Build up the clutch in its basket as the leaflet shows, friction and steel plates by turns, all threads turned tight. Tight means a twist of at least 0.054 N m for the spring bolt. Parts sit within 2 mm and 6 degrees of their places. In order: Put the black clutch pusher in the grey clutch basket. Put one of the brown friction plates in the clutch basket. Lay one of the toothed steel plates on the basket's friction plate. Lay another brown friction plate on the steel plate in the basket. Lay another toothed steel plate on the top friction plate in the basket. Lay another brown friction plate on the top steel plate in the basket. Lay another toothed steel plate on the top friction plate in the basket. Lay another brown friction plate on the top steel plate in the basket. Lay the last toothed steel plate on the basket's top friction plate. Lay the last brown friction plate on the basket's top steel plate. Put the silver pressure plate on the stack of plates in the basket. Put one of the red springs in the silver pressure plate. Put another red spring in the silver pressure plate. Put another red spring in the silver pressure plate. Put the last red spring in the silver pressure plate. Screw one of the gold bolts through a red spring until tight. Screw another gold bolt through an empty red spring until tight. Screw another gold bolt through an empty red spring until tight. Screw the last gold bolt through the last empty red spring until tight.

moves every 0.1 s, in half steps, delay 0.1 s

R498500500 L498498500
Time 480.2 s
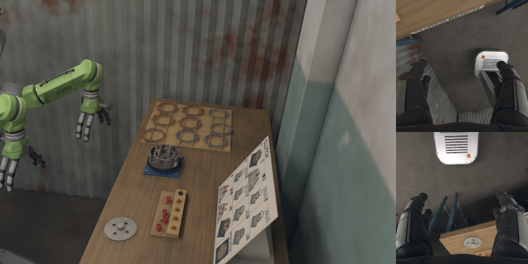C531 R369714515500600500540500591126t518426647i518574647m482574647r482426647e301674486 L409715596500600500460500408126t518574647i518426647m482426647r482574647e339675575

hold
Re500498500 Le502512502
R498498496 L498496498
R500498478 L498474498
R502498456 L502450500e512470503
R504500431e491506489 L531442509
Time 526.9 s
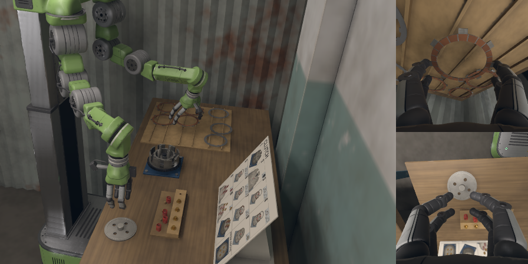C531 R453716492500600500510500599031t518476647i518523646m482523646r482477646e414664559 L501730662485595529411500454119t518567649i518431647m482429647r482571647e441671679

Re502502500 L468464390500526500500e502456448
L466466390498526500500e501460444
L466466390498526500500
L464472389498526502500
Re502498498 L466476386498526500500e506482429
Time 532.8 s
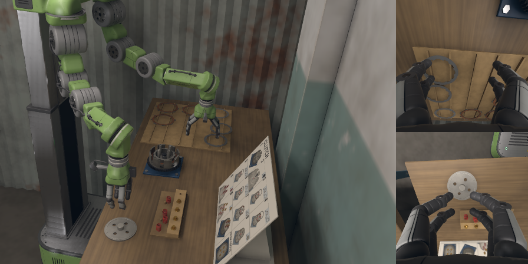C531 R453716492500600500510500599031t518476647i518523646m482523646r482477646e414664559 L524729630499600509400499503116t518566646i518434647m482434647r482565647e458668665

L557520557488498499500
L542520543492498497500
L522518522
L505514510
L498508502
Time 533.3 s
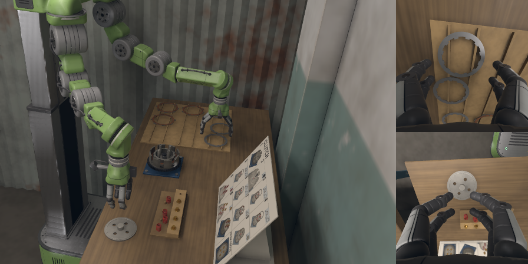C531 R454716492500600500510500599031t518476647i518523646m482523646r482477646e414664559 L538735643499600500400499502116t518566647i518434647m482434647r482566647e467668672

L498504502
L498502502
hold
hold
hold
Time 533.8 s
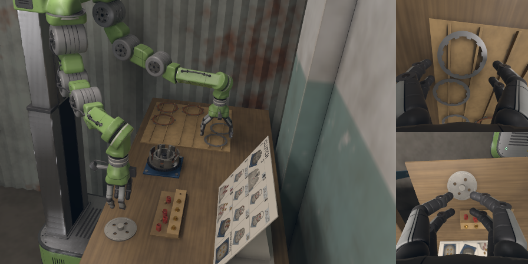C531 R453716492500600500510500599031t518476647i518523646m482523646r482477646e414664559 L538737644500600500400500502116t518566647i518434647m482434647r482566647e467669672

hold
hold
L496498500
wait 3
L498512500
L496526500
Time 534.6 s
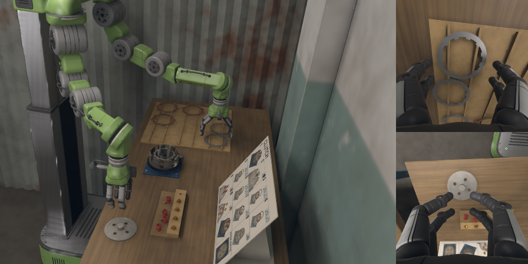C531 R453716492500600500510500599031t518476647i518523646m482523646r482477646e414664559 L538737643500600500400500502116t518566647i518434647m482434647r482566647e466669672

L496528500
L498520500
L498512502
L498506502
hold
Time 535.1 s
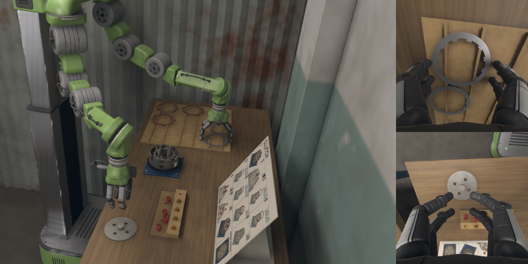C531 R453716492500600500510500599031t518476647i518523646m482523646r482477646e414664559 L538743643500600500400500502116t518566647i518434647m482434647r482566647e467670672

hold
Lt500497500i500503500
Lt500493502i500507502
Lt500493502i500507502
Lt500494501i500507501
Li500506501
Li500506501
Lt500495501
Lt500493501
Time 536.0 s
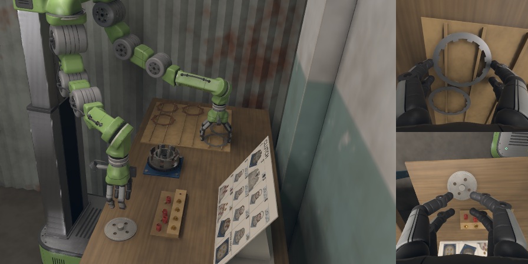C531 R453716492500600500510500599031t518476647i518523646m482523646r482477646e414664559 L538743643500600500400500502105t518560648i518439648m482434647r482566647e467670672

Lt500492501
Lt500491501
hold
hold
L492476499
L483452489e488500497
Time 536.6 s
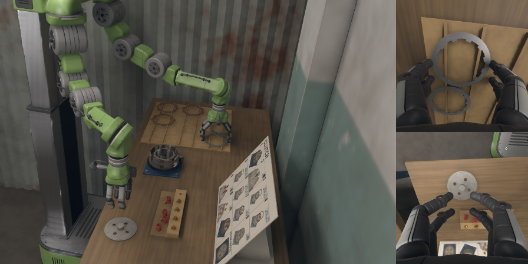C531 R453716492500600500510500599031t518476647i518523646m482523646r482477646e414664559 L538743643500600500400500502105t518558648i518437647m482434647r482566647e467670672

L459444465e473506488
L433448444500502500500e462510481
R496498502500500500500 L420454433500504502500
Re504510496 L413456427
L413458425500502502500
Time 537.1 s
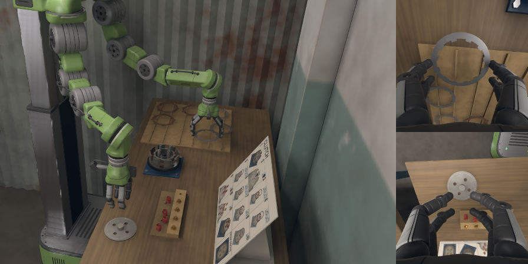C531 R453716492500600500510500599031t518476647i518523646m482523646r482477646e414663559 L524729630501600500400501503105t518558648i518437647m482434647r482566647e458672669

L415458425500504502500
L413462425
L411468423500502502500
L409476422500502502500
L409484422500504502500
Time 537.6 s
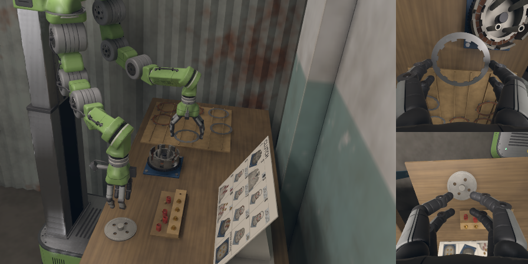C531 R453716493500600500510500599031t518476647i518523646m482523646r482477646e414665559 L501720609501600500400501506105t518558648i518437647m482434647r482566647e446670662

L413496425
L422510434500502500500
L446526456
L470534478498502502500
L490530495
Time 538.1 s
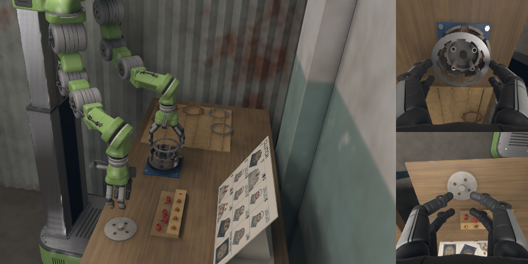C531 R453716492500600500510500599031t518476647i518523646m482523646r482477646e414665559 L483723592501600501400500508105t518558648i518437647m482434647r482566647e438669654

L496520500
L498510502
L498504502
hold
hold
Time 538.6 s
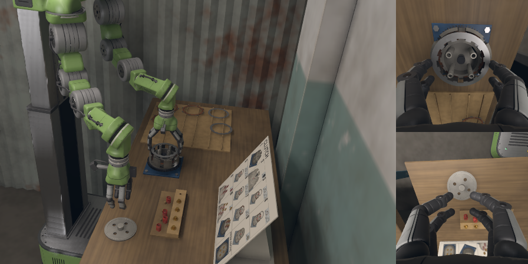C531 R453716493500600500510500599031t518476647i518523646m482523646r482477646e414665559 L482727592500600501400499509105t518558648i518437647m482434647r482566647e438671654

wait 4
L498498504
hold
hold
hold
L498498500504500498500
L498498500506500497500
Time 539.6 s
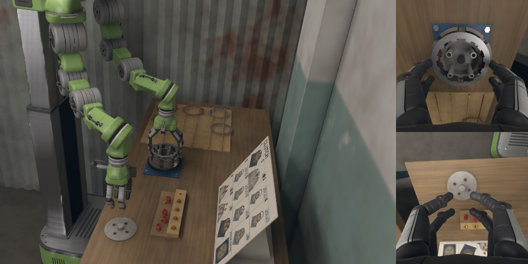C531 R453716492500600500510500599031t518476647i518523646m482523646r482477646e414665559 L482727592500600501400500509105t518558648i518437647m482434647r482566647e438671654

L498502500
L498506502
L498508504
L498510504
L498514502e502510496
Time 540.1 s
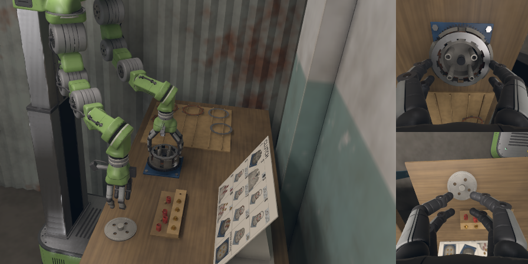C531 R453716492500600500510500599031t518476647i518523646m482523646r482477646e414665559 L482729591501600503400500509105t518558648i518437647m482434647r482566647e438670653

L498514502e502510496
L498514502e502508496
L498512502e502504498
L498508502e502502498
L498504502e502500496
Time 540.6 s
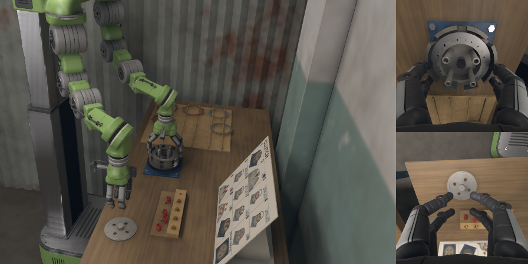C531 R453716493500600500510500599031t518476647i518523646m482523646r482477646e414665559 L482733592500600503400500509105t518558648i518437647m482434647r482566647e438673653

Le502502496
Re502492498
hold
hold
hold
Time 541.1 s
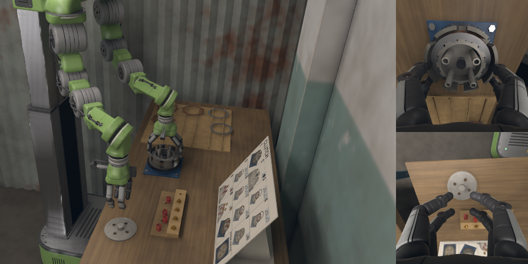C531 R453716492500600500510500599031t518476647i518523646m482523646r482477646e414664559 L482733592500600503400500509105t518558648i518437647m482434647r482566647e438672653

hold
Lt500498501i500500501
Lt500496502
Lt500495502i500501501
Lt500495502i500501501
Lt500497502i500500501
Lt501499501i500499501
Lt501503500i500497500
L498502502t501508498i500495498
Lt501511497i500497498
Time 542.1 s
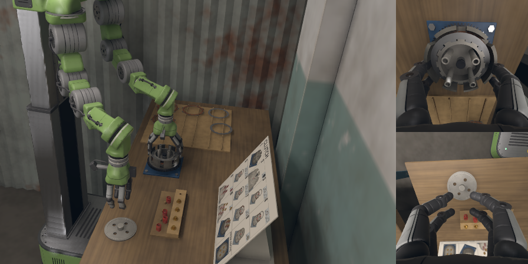C531 R453716493500600500510500599031t518476647i518523646m482523646r482477646e414664559 L482733592500600503400500509108t518558650i518433648m482434647r482566647e438672653

Lt501511497
Lt500509497i500501500
L498498502t499503499
L498494502t499500500i500499500m500496500r500504500
L498472502t499500500i500498500m500495500r500506500
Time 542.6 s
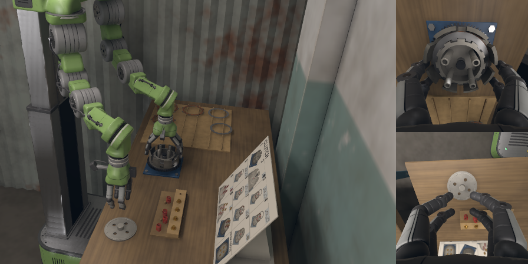C531 R453716492500600500510500599031t518476647i518523646m482523646r482477646e414664559 L482733591500600503400500509124t519572646i518431647m482434647r482566647e437673653

L499450508
L497448536500498500500t500501500m500498500e494498521
L492462571500496500500
L491486601500494500500
L490504617500494502500
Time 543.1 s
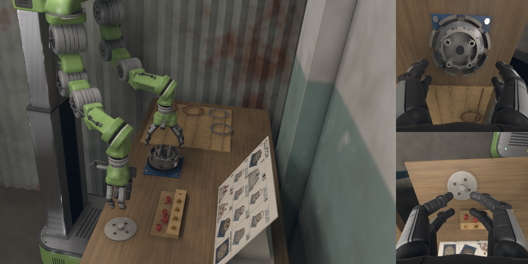C531 R453716492500600500510500599031t518476647i518523646m482523646r482477646e414664559 L481724598501600502400501507126t518572647i518429647m482429646r482572647e435672659

L489514625500494502500
L489516625500494502500
L489518623502492502500
Re502498498 L489518623502492502500e452524568
L489518623502494500500
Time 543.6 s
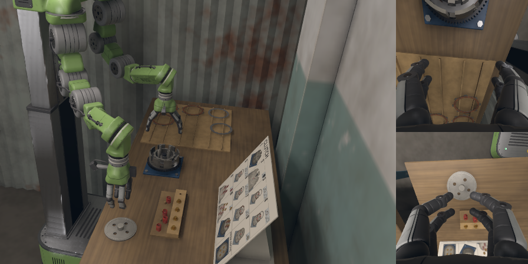C531 R453716493500600500510500599031t518476647i518523646m482523646r482477646e414664558 L479726630500600501400500501126t518572647i518429647m482428646r482572647e423679682

L487518626500494500500
L487516626500494502500
L489516625502492502500
L490516619502492500500
L489516609502494500500
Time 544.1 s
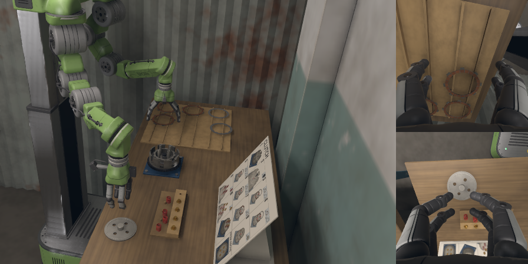C531 R453716493500600500510500599031t518476647i518523646m482523646r482477646e414664558 L476730662500600500400500495126t518572647i518429647m482428646r482572647e408683696

L490516589502496500500
L492518565
L495518539502498500500
L498516518
L499510506
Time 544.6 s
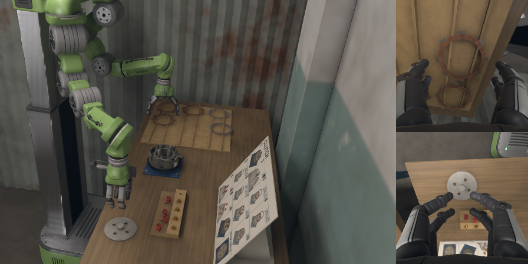C531 R453716492500600500510500599031t518476647i518523646m482523646r482477646e414664558 L474735682500600500400500491126t518572647i518429647m482428646r482572647e399685698

L498506502
hold
hold
L498500502
hold
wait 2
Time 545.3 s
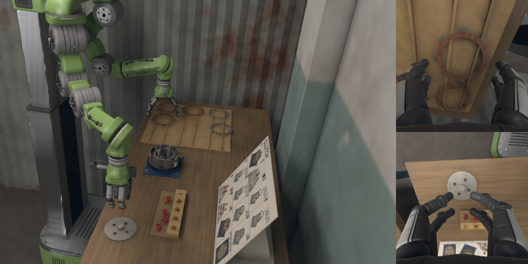C531 R453716493500600500510500599031t518476647i518523646m482523646r482477646e414664558 L474737683500600500400500491126t518572647i518429647m482428646r482572647e399685698

L498514502
L498528502498500500500
L498528502
L498522504
L498514502
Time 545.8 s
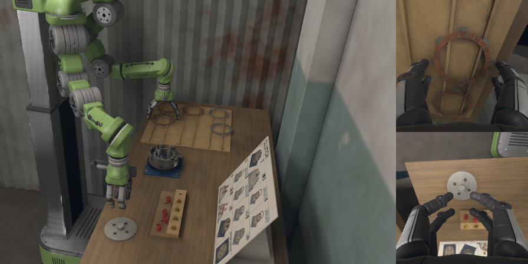C531 R453716493500600500510500599031t518476647i518523646m482523646r482477646e414664558 L474742683500600500400499491126t518572647i518429647m482428646r482572647e399687698

L500506502
L498502502
hold
L498500502
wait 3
Li500502500
Lt500494502i500507502
Li500507502
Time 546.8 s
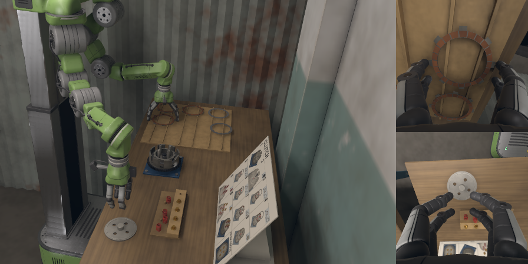C531 R453716493500600500510500599031t518476647i518523646m482523646r482477646e414664558 L474743683500600500400500491126t518572647i518429647m482428646r482572647e398688698

Li500507502
Lt500495501i500508502
hold
Li500507502
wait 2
Re500498500 L499476494e506504499
L500452478
L505448445500504500500
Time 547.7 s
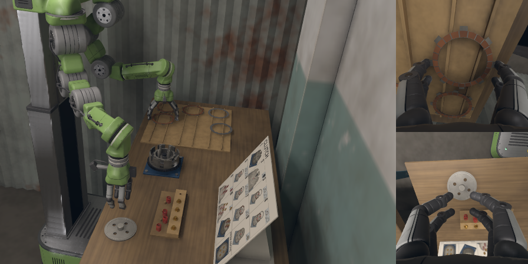C531 R453716493500600500510500599031t518476647i518523646m482523646r482477646e414664558 L474740682500600500400500491119t518568648i518433648m482428646r482572647e399688698

L509456413500506500500
L509460393500506500500
L508462387498506500500
L510464387498506502500
L510464385498506500500
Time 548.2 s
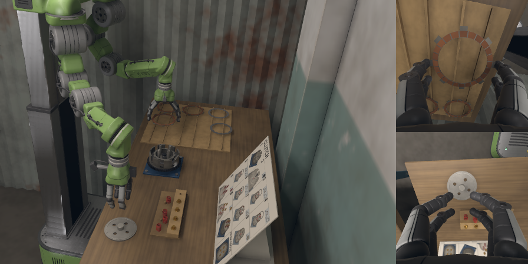C531 R453716493500600500510500599031t518476647i518523646m482523646r482477646e414664558 L476729656500600500400500496119t518568648i518433648m482428646r482572647e410683695

L510464383498506500500
L508464383496506500500
L510468385496506500500
L510476383498508500500
L512484381498508500500
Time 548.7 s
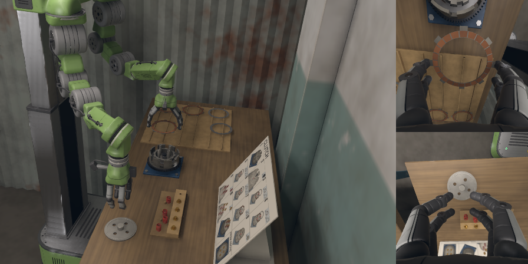C531 R453716493500600500510500599031t518476647i518523646m482523646r482477646e414664559 L479720625499600501400499502119t518568648i518433648m482428646r482572647e425675680

L512492381496506498500
L510500387496506498500
L507508399498506498500
L506522429498504498500
L503534462496502498500
